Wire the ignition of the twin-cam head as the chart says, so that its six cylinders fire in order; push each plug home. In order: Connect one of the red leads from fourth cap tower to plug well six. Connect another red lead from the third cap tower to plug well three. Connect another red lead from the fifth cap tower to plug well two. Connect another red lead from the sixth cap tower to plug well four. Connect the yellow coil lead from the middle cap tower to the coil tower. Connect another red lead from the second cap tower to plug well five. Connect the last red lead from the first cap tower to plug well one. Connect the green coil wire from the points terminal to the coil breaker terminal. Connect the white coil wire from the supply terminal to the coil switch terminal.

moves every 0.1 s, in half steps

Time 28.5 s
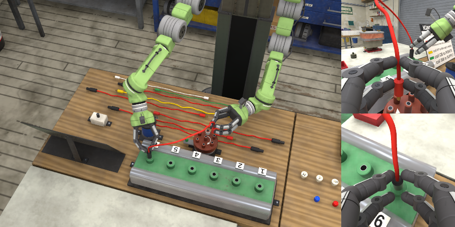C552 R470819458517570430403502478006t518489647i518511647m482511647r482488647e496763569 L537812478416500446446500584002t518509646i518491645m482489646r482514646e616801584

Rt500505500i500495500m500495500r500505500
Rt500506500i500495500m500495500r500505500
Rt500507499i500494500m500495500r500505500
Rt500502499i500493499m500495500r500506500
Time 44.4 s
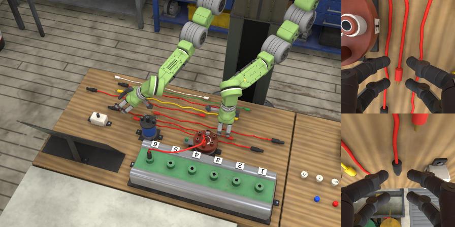C552 R435840532433571522469500405025t519479647i518521646m482520647r482480646e519784583 L550842494499600494526506596022t519519647i518481647m482481647r482519647e603781555

R492506506 L504508505500502500500
R483514510 L505518506500504500500
R475522512500498500500 L505528506500506500500
R470528512 L504532505498506501500
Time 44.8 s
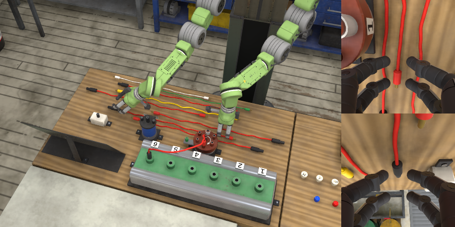C552 R432842533433571522469500405025t519479647i518521646m482520647r482480646e517784583 L550845495499600495528506596022t519519647i518481647m482481647r482519647e604782555

R473534513500498500500 L506534504498506501500
R480530509 L506532504500504500500
R492522506 L504522503500502500500
R499512503 L503512501
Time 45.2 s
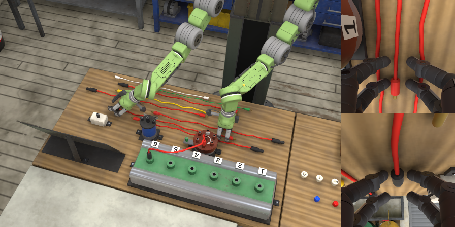C552 R426849535433571521470500405025t518479647i518520646m482520647r482480646e514784581 L550852495499600494531506595022t519519647i518481647m482481647r482519647e604784556

R504510503 L501506497
L501506493
R504510503
L500506496
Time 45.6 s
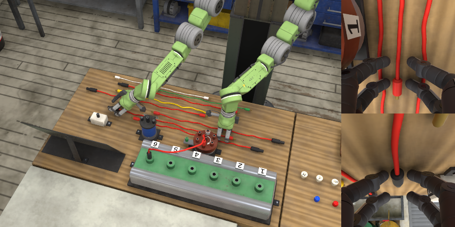C552 R426849535432571521470500405025t518480646i518520646m482520647r482480646e513784581 L550852495498600494531506595023t519520647i518481647m482481647r482519647e603783554

Rt500502500i500498501m500497500r500502500 Lt500497500i500503500m500503500r500497500
Rt500505500i500496500m500495500r500504500 Lt500495500i500505500m500505500r500495500
Rm500494500r500504500 Lm500505500
Rt500505500i500495500m500494500r500504500 Lt500495500i500505500m500505500r500495500
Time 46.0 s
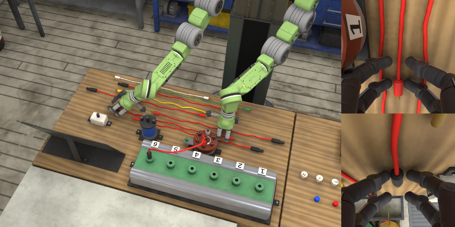C552 R426849535432571521470499405021t518482647i518519646m482517647r482482646e513784581 L550852494498600495531506595017t519517647i518484647m482484647r482516647e603783554

Rt501505500m500494500r500504500 Lt500495500i500505500m500505500r500495500
Rt501505500m500494500r500504500 Lt500495500m500501500r500499500
Rt501505500i500495500m500494500r500505500 Lt500493497i500511495m500513495r500488495
Rt500501500i500499500m500494500 Lt500477487i500533479m500535478r500465479
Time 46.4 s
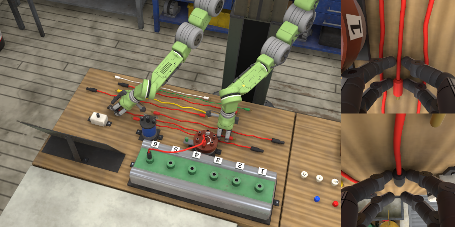C552 R426849535432571521470499405017t518486647i518518647m482510647r482487646e513784581 L550852494498600494531506595006t519512647i518489646m482486647r482515647e603783554

Rm500494499r500505500 Lt500466475i500546461m500550459r500450460
Rr500505500 Lt500471481i500540470m500544468r500456469
Rm500498500r500505500 Lt500472482r500456470
Rr500505500 Lt500471481i500541469m500544468r500455469
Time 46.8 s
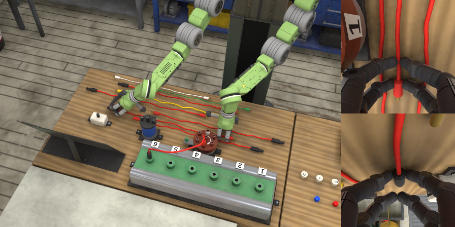C552 R426849535432571521470499405016t518486647i518518647m482506647r482492647e513784581 L550853494499600494531506595001t519509645i518492645m482489646r482513645e603783554

Rt501519491i500474488m500475485r500524486
Rt501535477i500453467m500455461r500544463
Rt501543465i500443447m500447439r500551442
R504502505i500444448m500448441r500550444 L503494505r500456469
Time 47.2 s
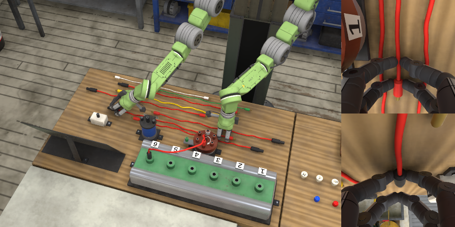C552 R426850535432571521470499405011t518489645i518516645m482504646r482495645e513784581 L550853494499600494531506595001t519509645i518492645m482489646r482513645e603783554

R506492504t500541468r500550445 L504486509i500540470
R508476503t500539469r500549446 L503472512t500472482
R509460500t499538472i500445452m500450446r500548450 L508460516m500543469
R509454500t500534477i500449461m500453456r500544459 L509456518
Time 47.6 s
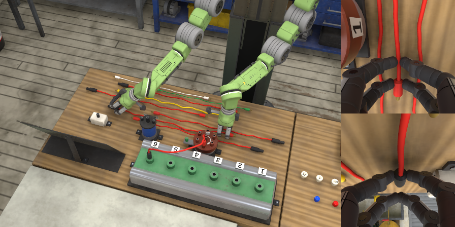C552 R427846535433571521470500405011t518490645i518517645m482504646r482496645e515784583 L551847496498600494531506595001t519509645i518492645m482489646r482513646e605783557

R507460501t500529483i500454469m500458465r500539468 L508462516r500456470
R504476500t500524487i500461477m500464473r500533476 L504478509
Rt500519490i500467483m500469480r500528482
Rt500520490
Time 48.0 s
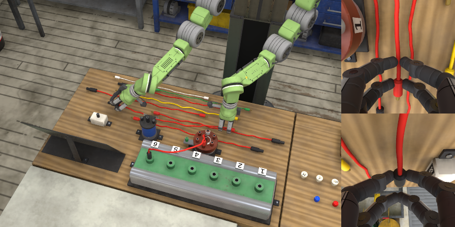C552 R428840535433571521470500405012t518489645i518517646m482504646r482495645e515783583 L552842498499600494531506595001t519509645i518492645m482489646r482513646e606783558

Li500539471
R504496503 L504498503r500457470
Lm500543470
R504490503 L504492503t500473483
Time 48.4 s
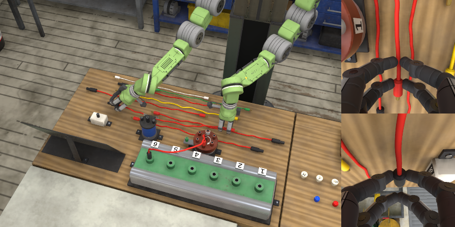C552 R428840535433571521470500405012t518489646i518516646m482504646r482494645e516783583 L551843498499600494531506595001t519509645i518492645m482489646r482513646e606783558

R505482502 L503484501
R514468502496500497500 L506472499i500539472
R532452502494504492500 L514462496499500503500
R554440501490508489500 L523458493500496509500m500542470r500457471
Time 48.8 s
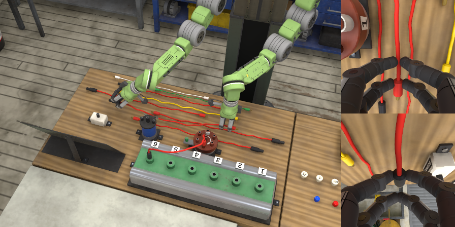C552 R431834535435573520469499405012t518488646i518516646m482504646r482494645e517782585 L552837498498600494531507595001t519509645i518492645m482489646r482513646e607781558

R576438502486510484500t500526485i501462477m500464473r500534475 L535462490499494516500
R592438503482510480500t500530481i501457471m500459466r500539469 L540464486499490525500i500538472r500458471e543518511
R597438503481512478500t500534478i501452465m500455460r500543463 L543466484498488529500
R598440500483514477500t500537474i501449459m500452453r500547456 L541466485498486534500
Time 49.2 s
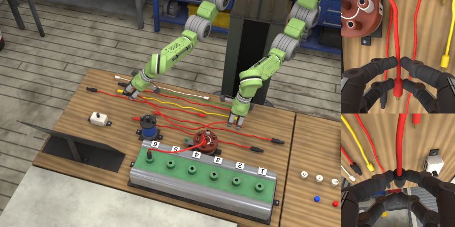C552 R449822535446583514462491408011t518489645i518516645m482504646r482495645e524780591 L560829495482598492523512597001t519509645i518492645m482489646r482513646e615784561

R596442501483514477500t500540470i501446452m500450446r500549449 L536464483497486537500
R593442496481514478500t500541467i501444448m500449442r500550445 L532462483497486535500
R588440485480514476500 L529462482497486535500
R579440467482512475500t500540468r500550446 L529460482496484537500
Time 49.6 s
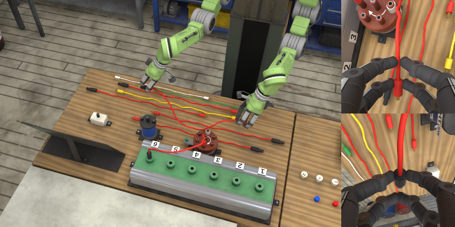C552 R469809533461592506452485414011t518490645i518517645m482503645r482495644e529774595 L566821491458590487509519598001t519509645i518492645m482489646r482513646e625787566

R569438450482512475500e496458473 L529460482496484537500
R563438437480514476500e489462459 L524464480497486535500
R559438428480514476500e487462453 L518470474497486535500
R558438426481512478500 L511480468497486537500
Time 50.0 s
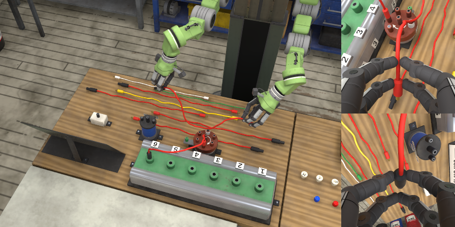C552 R482798523475597497443482420011t518490645i518517645m482503645r482495644e528765588 L570814486440577479494522597001t519509645i518492645m482489646r482513646e631789570

R559438428481512478500e493452461 L504490463497486537500
R558438431480512476500t501536474i501446455m500451450r500547454e492458460 L497496457497486537500
R558438431480512476500t501539469i501444447m500449442r500550446e493462461 L492502455495484536500e504512494
R557436429479512479500 L491502453495484536500e505512496
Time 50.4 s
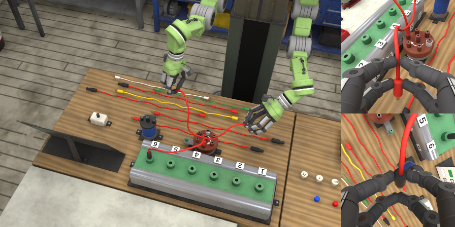C552 R496784504492598483432482429011t518490645i518517645m482503645r482495645e527756579 L569812476422555470476519595001t519509645i518492645m482489646r482513646e633793569

R555438430479512479500 L491502453496484537500
R557440429478512477500 L491504453496484537500
R557438429478512477500 L489504454495486536500
R558438431479512479500 L489504454495486536500
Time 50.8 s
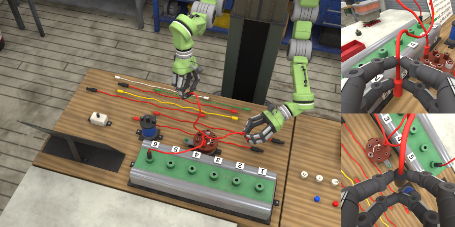C552 R509770488505595469423484439011t519490645i518517645m482503645r482495644e527747572 L567812465414532459462513591001t519509645i518492645m482489646r482513646e633795567

R555440430479512479500 L489504454497484537500
R553448426479512479500 L488504457497484535500
R550460419479512479500 L487504459496486533500
R547476412477512480500 L491502467497490526500
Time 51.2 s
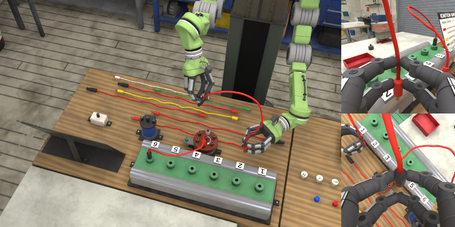C552 R521759471516588456415489448011t519490645i518517645m482503645r482495644e528742564 L565812454414508450450504586001t519509645i518492645m482489646r482513646e632797562

R541490405476512478500 L494502478498492519500
R538498402476512478500 L497500488499494512500
R536502403477512480500
R531516417481512483500
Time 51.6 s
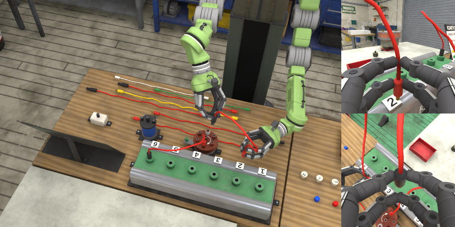C552 R529758452524579443410496456011t519490645i518517645m482503645r482495644e529741555 L564812450416500446446499584001t519509645i518492645m482489646r482513646e631797559

R525538435483510488500
R516564459488506493500
R507586481
R500602496
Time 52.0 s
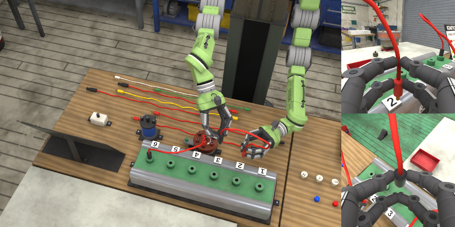C552 R534767439527571435408500461011t519490645i518517645m482503645r482495644e530748552 L564812451416500446446500584001t519509645i518492645m482489646r482513646e631797559

R498610501497500499500t499538472i501445450m500450446r500549450
R497610504t499533478i501449460m500454456r500545460
R498610505t500528483i502454468m500458465r500540468
R500604504t501523488i502460476m500464474r500534476
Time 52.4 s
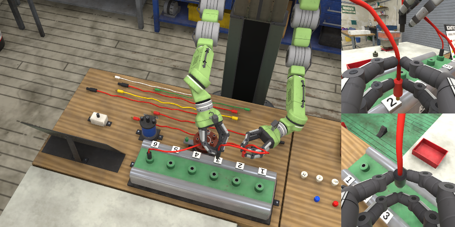C552 R534794438528570435408500461011t517490645i518517645m482503646r482495645e530759555 L564812451416500446446500584001t519509645i518492645m482489646r482513646e631797559

R502598504t501521489i500468484m500470480r500528482
R502580504t500526485i500462478m500464473r500534476
R500556504t500530481i500457472m500459467r500539470
R499530503
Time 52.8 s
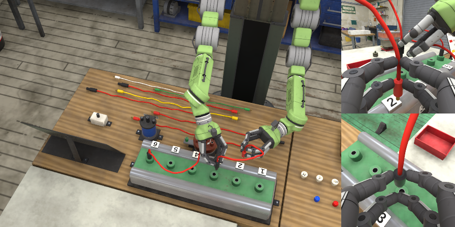C552 R534810438528570435408500461011t518489646i518517646m482504646r482494645e531765556 L564812451416500446446500584001t519509645i518492645m482489646r482513646e631797559

R499510503t500524487i500464480m500466476r500532478
Rt500521489i500468484m500470480r500529482
hold
Ri500468483
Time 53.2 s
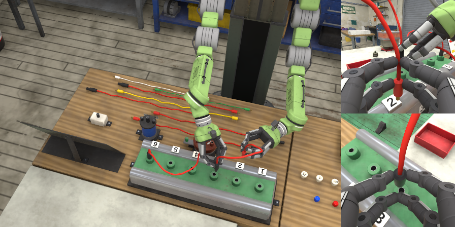C552 R534813438528570435408500461012t518489646i518517646m482504646r482494645e531766556 L564812451416500446446500584001t519509645i518492645m482489646r482513646e631797559

hold
hold
hold
R500496504
hold
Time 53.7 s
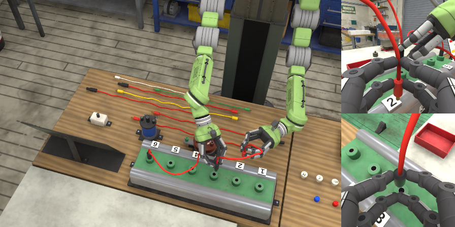C552 R534813438528570435408500461012t518489646i518517646m482504646r482494645e531766556 L564812451416500446446500584001t519509645i518492645m482489646r482513646e631797559

hold
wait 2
R496514506498502501500
R493528508
R494534507
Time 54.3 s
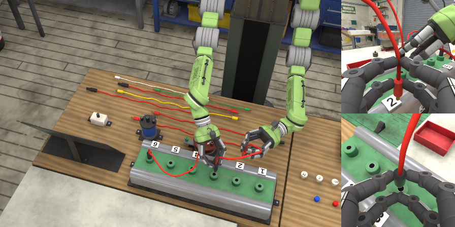C552 R533816439527570434408500462012t518489646i518517646m482504646r482494645e531767557 L564812451416500446446500584001t519509645i518492645m482489646r482513646e631797559

R497528504
R499524503
R499514503
R499508503
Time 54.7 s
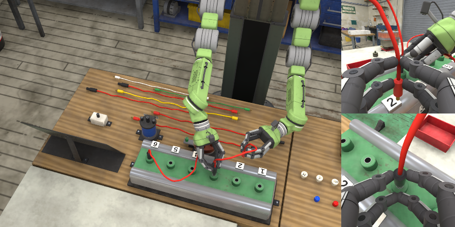C552 R533822439527570434408499462012t518489646i518517646m482504646r482494645e530768556 L564812451416500446446500584001t519509645i518492645m482489646r482513646e631797559

R500506504
R502508504
R502512504
hold
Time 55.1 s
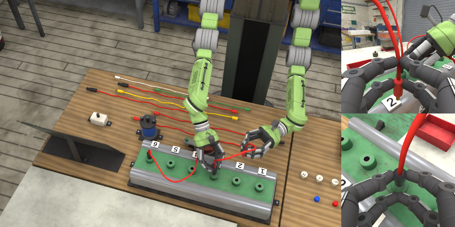C552 R533823439527570433408499462012t518489646i518517646m482504646r482494645e530769556 L564812451416500446446500584001t519509645i518492645m482489646r482513646e631797559

Rt500526485i500462477m500464473r500535475
R500506504t500530481i500456471m500459466r500539469
Rt500534477i500452465m500456460r500543463
Rt500537473i500448459m500452453r500547456
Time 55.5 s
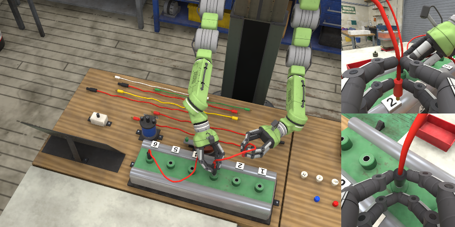C552 R533823439527570433408499462011t518490645i518517646m482503646r482494645e530769556 L564812451416500446446500584001t519509645i518492645m482489646r482513646e631797559

Rt500540469i500445452m500450446r500549449
R501510506t500541467i500444449m500449442r500550446
R501518511
R502520513t500536473i500447457m500453452r500546455
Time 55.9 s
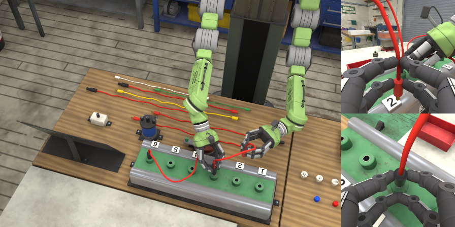C552 R533823439527569433408499462010t518491644i518517646m482503645r482495644e530769556 L564812451416500446446500584001t519509645i518492644m482489646r482513646e631797559

Rt500519489i500465481m500474480r500526482
Rt500497500i500493498m500505498r500496499
Rt500490502i500502501m500516501r500486502
Rt500490502i500503501m500518502
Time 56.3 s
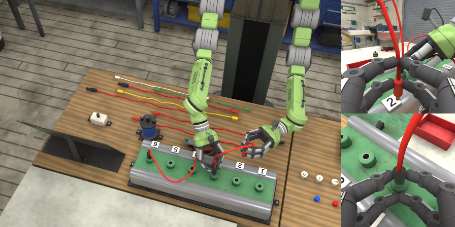C552 R533825440527570433408499462015t519486645i518518646m482508644r482491644e530770557 L564812451416500446446500584001t519509645i518492644m482489646r482513646e631797559

Rt500491502i500503501m500517503
Rt500497501m500511501
R501496506t500501500i500501500m500501500
R499488503m500497500
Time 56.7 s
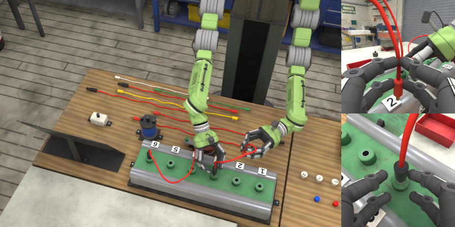C552 R533826440527570434408499462026t519479647i518521647m482524647r482481646e530770557 L564812451416500446446500584001t519509645i518493644m482489646r482513646e631797559

R499478498i500499500m500495500
R500470496
R501468497
R500474500
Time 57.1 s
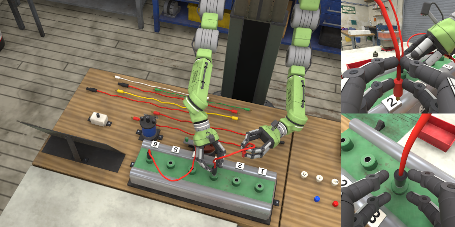C552 R533822439527570434408499462025t519480647i518521647m482520647r482481646e530768556 L564812451416500446446500584000t519509645i518493644m482489646r482513646e631797559

hold
R500496504
Rt500501500i500498500m500499500 Li500537473
Rt500505500i500494500m500495500r500505500
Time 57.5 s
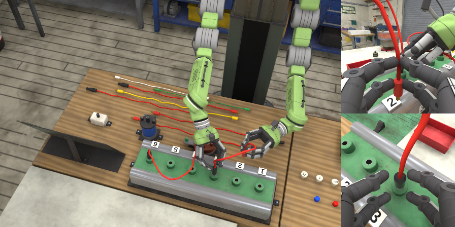C552 R533819439527570434408499462024t519480647i518520647m482519647r482481646e530768556 L564812451416500446446500584000t519509645i518493644m482489646r482513646e631797559

hold
Rt500505500i500494500m500495500
Rt500505500i500494500m500495500r500505500
Rt500505500i500494500m500495500r500505500
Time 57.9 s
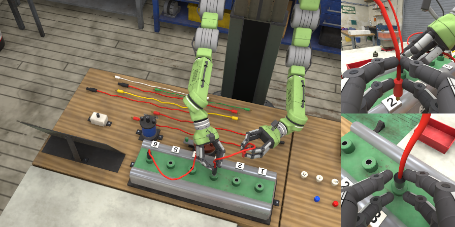C552 R533819439527570434408499462011t519487647i518514647m482514647r482486646e530768556 L564812451416500446446500584000t519509645i518493644m482489646r482513646e631797559

Rt500505500i500499499m500494500r500505500
Rt500505500m500494500r500505500
Rt500505500m500494500r500505500
Rt500505500m500494500r500505500
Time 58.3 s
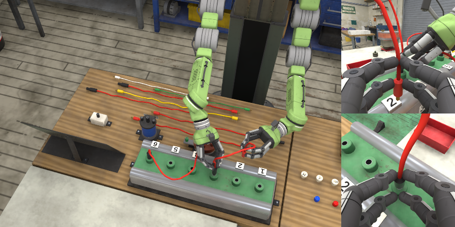C552 R533819439527570434408499462005t519493647i518514647m482507647r482492647e530768556 L564812451416500446446500584000t519509645i518493644m482489646r482513646e631797559

Rt500499500m500494500r500505500
Rm500494499r500506499
Rr500507499 Lm500542471
Rt500508497i500490497m500488494r500511495
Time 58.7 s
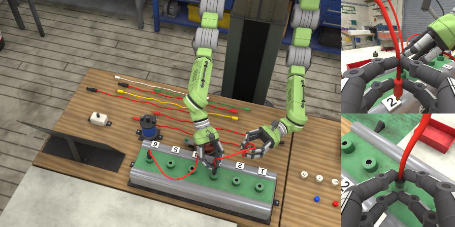C552 R533819439527570434408499462006t519492647i518514647m482506648r482493648e530768556 L564812451416500446446500584000t519509645i518493644m482489646r482513646e631797559

hold
R502504504
R500516504
R501524506 Li500536474
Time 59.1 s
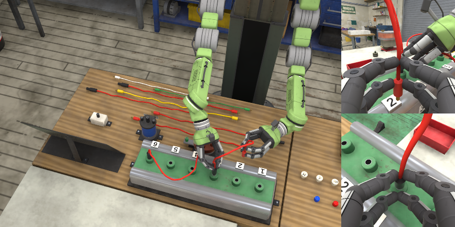C552 R533820439527569433408499462003t519494647i518513647m482505648r482493648e530768556 L564812451416500446446500584000t519509645i518494644m482488646r482513646e631797559

R501532511 Lr500458472
R502540513 Lt500474484
R501542511
R501548515 Lm500541471
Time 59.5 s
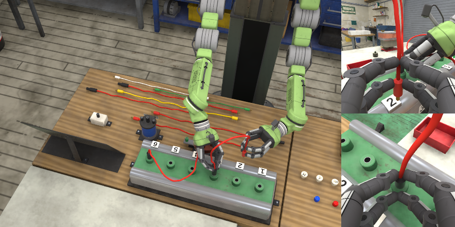C552 R533822439527568432408498462003t520494646i518514647m482505648r482493648e530770557 L564812451416500446446500584000t519509645i518494644m482488646r482512646e631797559

R501556517i500491497 Lm500541472r500459472
R500566520 Li500535475
R500574520
R501576521
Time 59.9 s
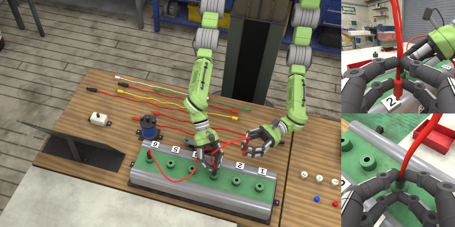C552 R533824439527566430407497462005t521495646i518516646m482505648r482493648e530771557 L565812451416500446446500584000t519509645i518494644m482488646r482512646e631797559

R501574521
R500554518
R499536512
R499518507
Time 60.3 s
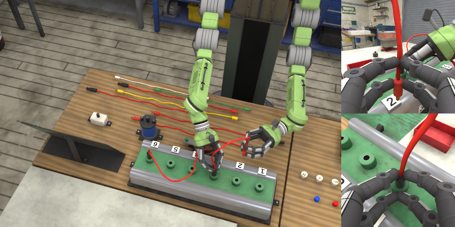C552 R533824439527567431408498462005t521494646i518515646m482505648r482493648e530771557 L564812451416500446446500584000t519509645i518494644m482488646r482512646e631797559

R499500503
R499494503
R499496503
hold
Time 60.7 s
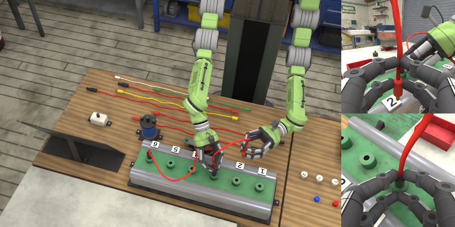C552 R533823439527570433408499462004t519494647i518514647m482505648r482493648e530769556 L564812450416500446446500584000t519509645i518494644m482488646r482512646e631797559

R500498504
hold
Lr500459473
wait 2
Rm500489495
Rt499501499i500495498m500496497r500504497
